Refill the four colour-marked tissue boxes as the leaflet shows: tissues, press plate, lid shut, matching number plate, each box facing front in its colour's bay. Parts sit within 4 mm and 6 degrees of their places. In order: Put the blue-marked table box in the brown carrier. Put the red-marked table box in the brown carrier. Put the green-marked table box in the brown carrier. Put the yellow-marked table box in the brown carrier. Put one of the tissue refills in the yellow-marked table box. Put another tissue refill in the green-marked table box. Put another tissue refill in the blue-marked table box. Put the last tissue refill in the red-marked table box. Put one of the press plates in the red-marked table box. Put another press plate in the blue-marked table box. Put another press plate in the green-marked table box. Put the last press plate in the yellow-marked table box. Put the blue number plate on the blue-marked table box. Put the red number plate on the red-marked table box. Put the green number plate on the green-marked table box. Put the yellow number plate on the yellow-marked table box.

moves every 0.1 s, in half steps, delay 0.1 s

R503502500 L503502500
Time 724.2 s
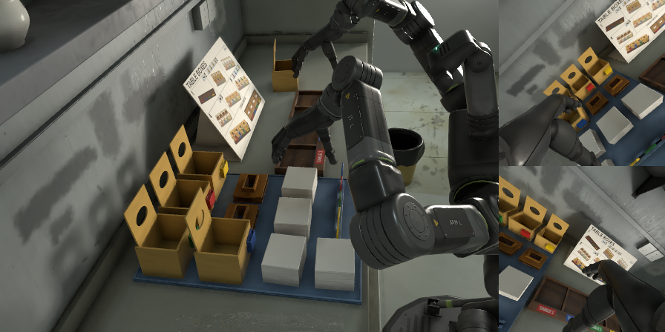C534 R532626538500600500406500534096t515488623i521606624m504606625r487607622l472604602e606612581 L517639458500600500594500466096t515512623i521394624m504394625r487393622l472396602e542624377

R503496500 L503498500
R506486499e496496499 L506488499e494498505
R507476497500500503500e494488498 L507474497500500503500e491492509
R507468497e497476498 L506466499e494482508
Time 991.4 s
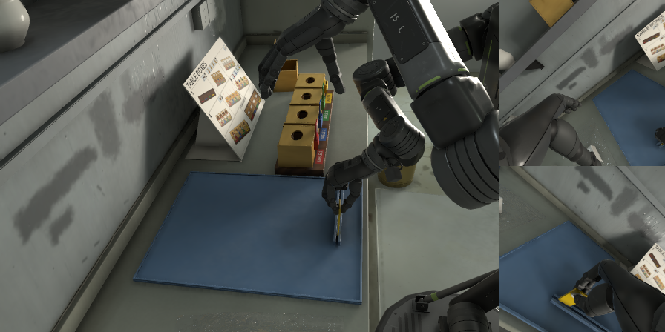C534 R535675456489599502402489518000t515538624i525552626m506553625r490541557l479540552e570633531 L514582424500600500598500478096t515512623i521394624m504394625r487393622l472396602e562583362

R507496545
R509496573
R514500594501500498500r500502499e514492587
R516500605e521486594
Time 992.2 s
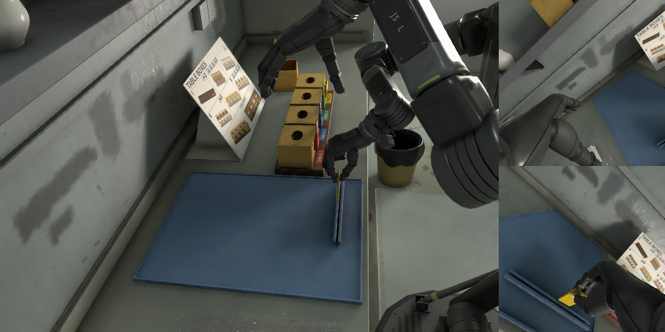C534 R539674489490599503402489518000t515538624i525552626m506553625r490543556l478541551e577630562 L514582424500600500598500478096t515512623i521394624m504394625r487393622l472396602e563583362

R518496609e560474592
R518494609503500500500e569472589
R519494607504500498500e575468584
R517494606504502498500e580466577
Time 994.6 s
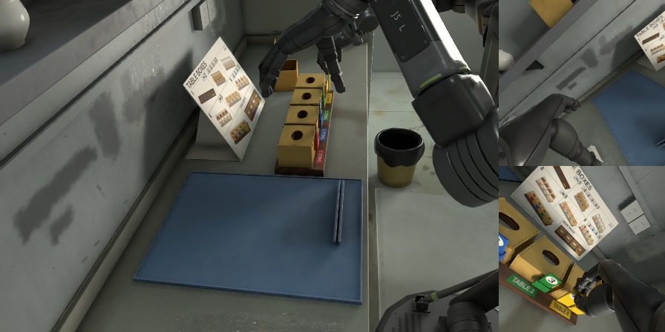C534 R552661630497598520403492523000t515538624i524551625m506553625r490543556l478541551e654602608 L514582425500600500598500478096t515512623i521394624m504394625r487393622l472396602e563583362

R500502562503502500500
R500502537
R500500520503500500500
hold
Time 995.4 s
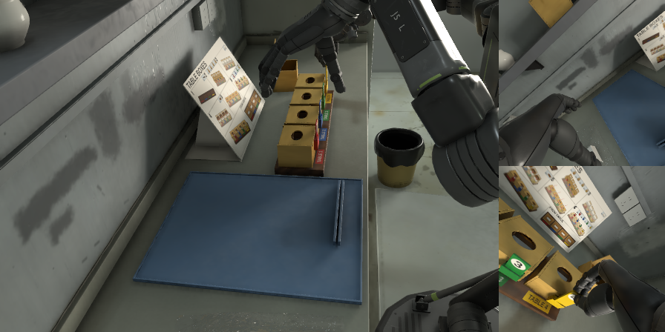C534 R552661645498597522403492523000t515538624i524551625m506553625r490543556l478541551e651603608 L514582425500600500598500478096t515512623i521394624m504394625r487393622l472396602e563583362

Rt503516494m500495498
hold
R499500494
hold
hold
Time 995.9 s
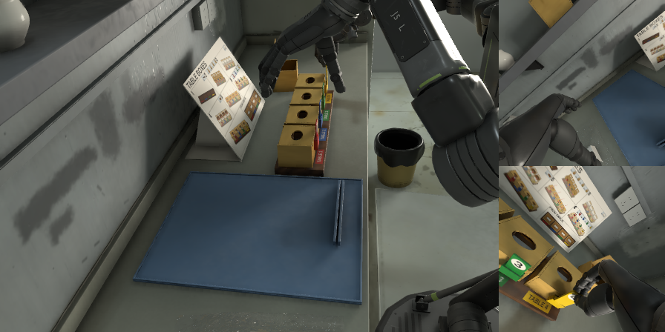C534 R552661645498598522403492523000t515538624i524551625m506553626r490543556l478541551e651603608 L514582425500600500598500478096t515512623i521394624m504394625r487393622l472396602e563583362

hold
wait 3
R500504497512508501500
R496504495520516502500
R493502495516512502500
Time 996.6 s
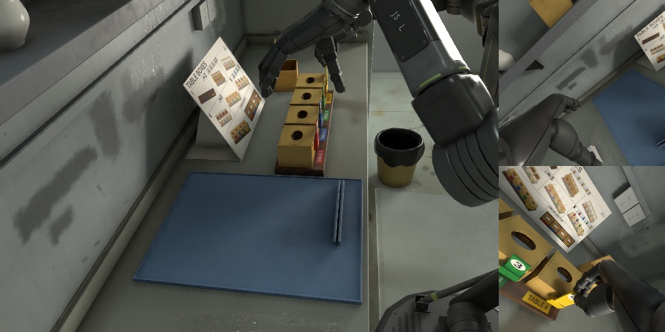C534 R552661645498597525404491525000t515538624i524551625m506553626r490543556l478541551e651603608 L514582425500600500598500478096t515512623i521394624m504394625r487393622l472396602e563583362

R491502499
R494508498503500500500
R498514496503500500500
R501510491
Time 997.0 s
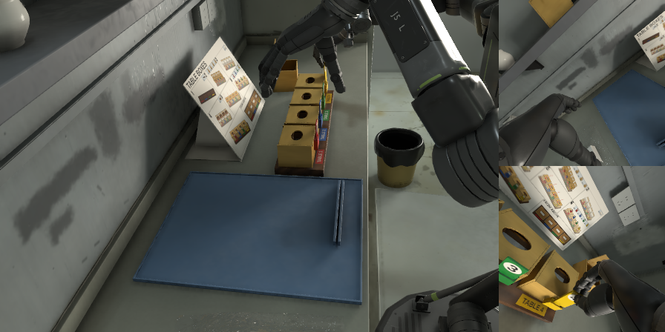C534 R551662645499595532405489530000t515538624i524551625m506553626r490543556l478541551e650604608 L514582425500600500598500478096t515512623i521394624m504394625r487393622l472396602e563583362

R501504488
R503502500489500502500
R505504513478500504500
R506506522474500506500
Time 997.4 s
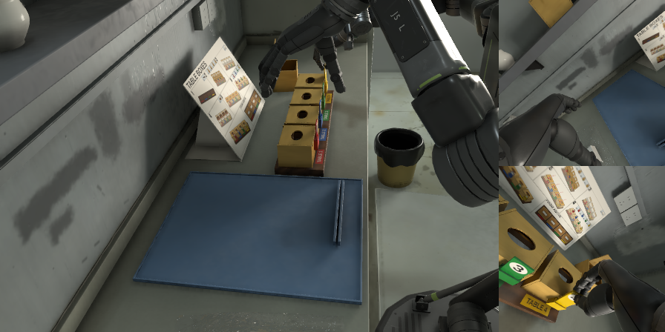C534 R551664644499595530405489530000t515538624i524551625m506553626r490543556l478541551e650604608 L514582424500600500598500478096t515512623i521394624m504394625r487393622l472396602e563583362

R506512522475500507500
R503518517481500506500m499493496
R503524510490500503500
R502522504496500502500
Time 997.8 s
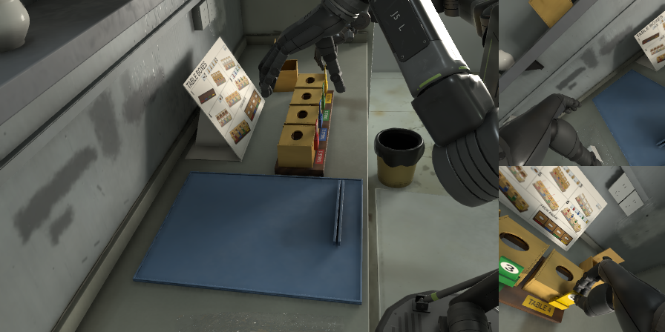C534 R552666648495599513406491532000t515538624i524551625m506553626r490543556l478541551e649604608 L514582425500600500598500478096t515512623i521394624m504394625r487393622l472396602e563583362

R502516501497500500500
hold
hold
R502506501
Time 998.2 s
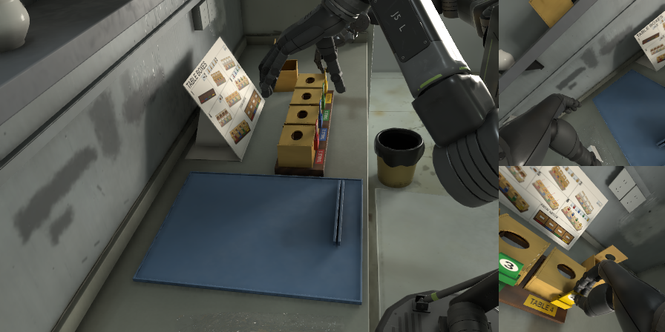C534 R552669648494599510406491532000t515538624i524551625m506553625r490543556l478541551e648605608 L514582424500600500598500478096t515512623i521394624m504394625r487393622l472396602e563583362

hold
Rt503512496i498494498m500495498
Rt501504499i499498499m500498499
Rt500499500i500501500m500501500
Rt500499500i500501500m500501500
Rt500498500i500502500m500502500
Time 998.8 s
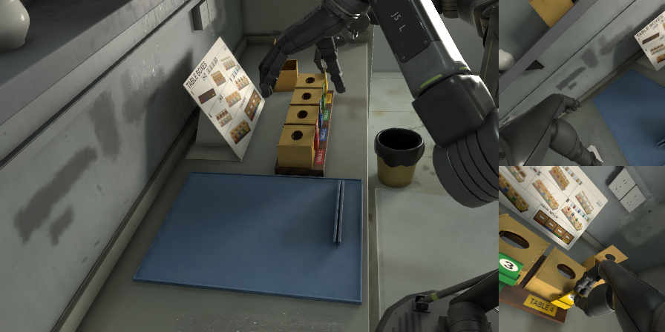C534 R552669649494599510406491532002t515536624i524552625m506554626r490543556l478541551e648605608 L514582424500600500598500478096t515512623i521394624m504394625r487393622l472396602e563583362

Rt500498500i500502500m500502500
Rt500496500i500506500m500505500r500499501l500499501
Ri500507500m500505500r500499502l500499504
Rt500499500r500498506l500499503
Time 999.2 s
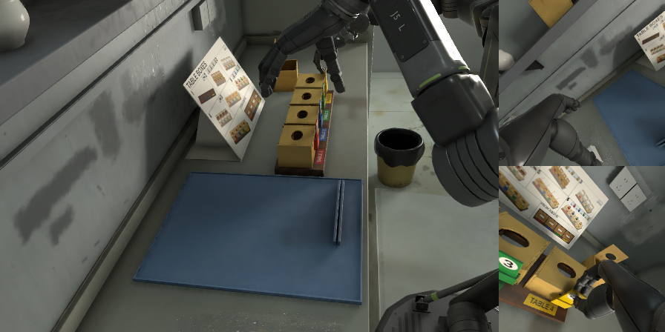C534 R552670649494599510406491532009t514533624i524556625m506558625r490542556l478541552e648605608 L514582425500600500598500478096t515512623i521394624m504394625r487393622l472396602e563583362

Rr500499504l501499506
Rr500499506
Rr500499505l501499504
Ri499500500r500499503
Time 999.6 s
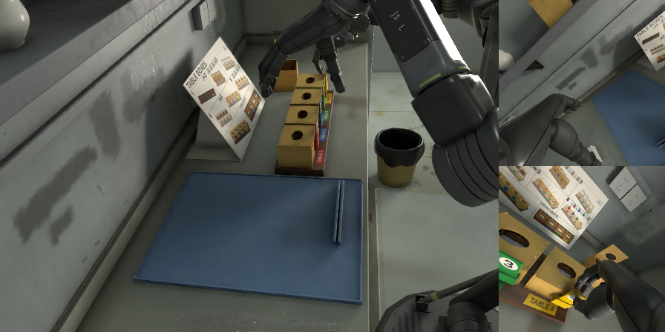C534 R552670649494599510406491532013t514533624i524560625m506561626r490541563l479539558e648605608 L514582425500600500598500478096t515512623i521394624m504394625r487393622l472396602e563583362

Rr500500502
hold
R500498497
R500480497
R502456497t501497500i500503500m500503500
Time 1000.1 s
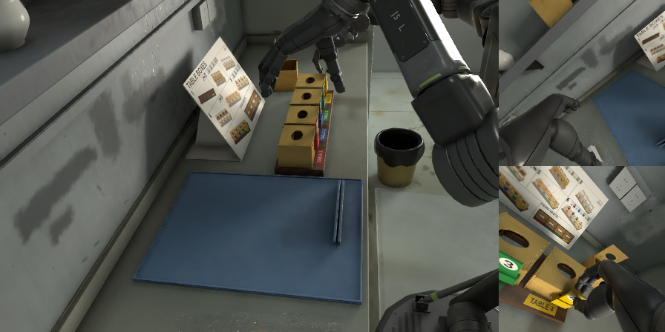C534 R552669649494599510406491532013t514533624i523560625m506561626r490540566l479539560e648605608 L514582425500600500598500478096t515512623i521394624m504394625r487393622l472396602e563583362

R512432497t501492500i500509500m500509500
R523418492t500487500i500514500m500513500
R541412490t500484500i500516500m500516500
R554414487t500483500i500517500m500517500
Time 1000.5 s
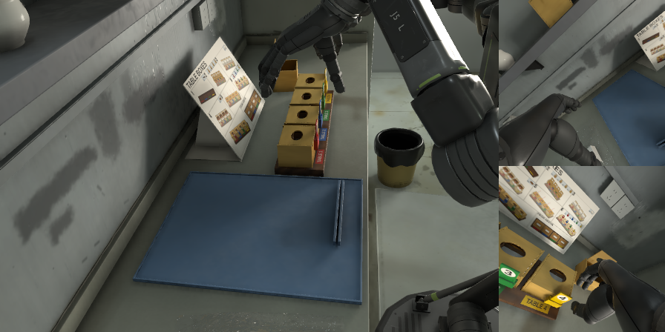C534 R555653648494599510406491532034t515522624i523572625m506572626r490540566l479539560e652602608 L514582425500600500598500478096t515512623i521394624m504394625r487393622l472396602e563583362

R553428488t500482500i500517500m500517500
R541444490t500482500i500517500m500517500
R525464493t500484500i500517500m500517500
R512482494t500485498m500515499
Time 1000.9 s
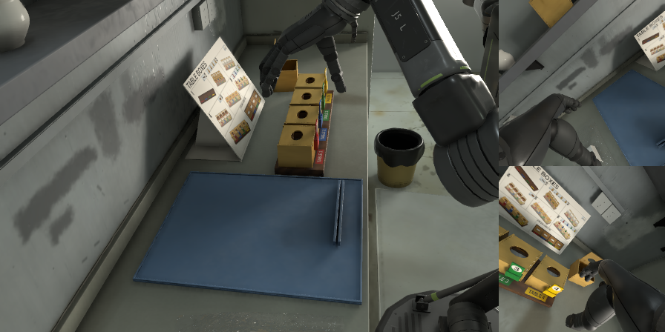C534 R566639646494599511406491532080t515499625i523595626m506594626r490540566l479539560e663599606 L514582425500600500598500478096t515512623i521394624m504394625r487393622l472396602e563583362

Ri500507498
R500498497m500504500
hold
hold
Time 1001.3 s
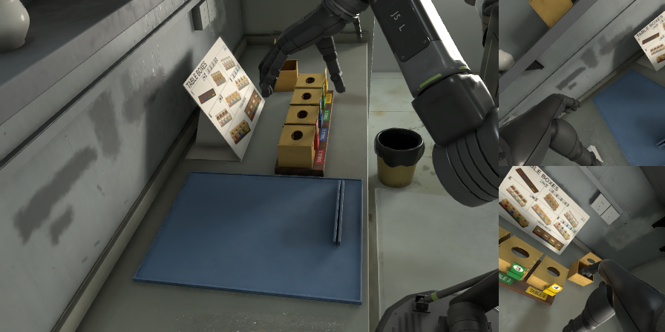C534 R567637646494599510406491532096t515488623i523602626m506607625r490540566l479539560e665598606 L514582425500600500598500478096t515512623i521394624m504394625r487393622l472396602e563583362

hold
hold
hold
hold
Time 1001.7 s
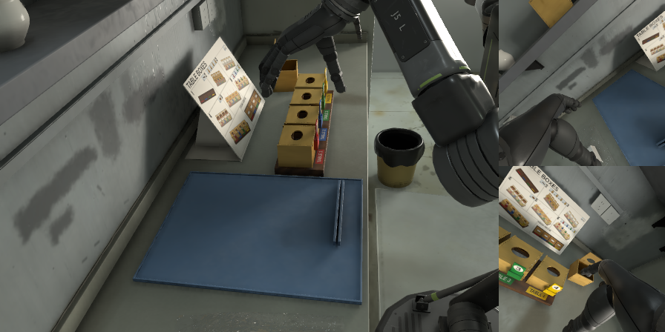C534 R567637646494599510406491532096t515488623i523601626m506607626r490540566l479539560e665598606 L514582425500600500598500478096t515512623i521394624m504394625r487393622l472396602e563583362

hold
hold
hold
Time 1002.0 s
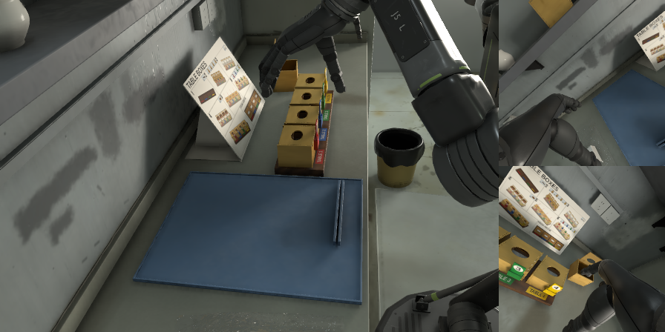C534 R567637646494599510406491532096t515488623i523601626m506607626r490540566l479539560e665598606 L514582425500600500598500478096t515512623i521394624m504394625r487393622l472396602e563583362

hold
hold
hold
hold
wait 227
done
